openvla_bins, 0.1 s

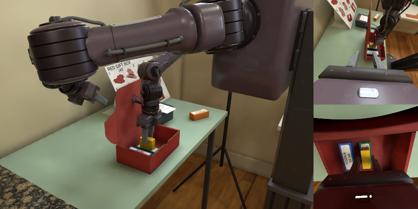R -38 138 1124, -9 90 43, 51 -33 80, 32. L -197 -12 930, 41 35 85, 86 15 -48, 40. Base. Camera 632, 1 -92 -39

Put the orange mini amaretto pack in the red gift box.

133 117 127 128 125 127 149 128 128 128 128 128 128 94 128 128 128
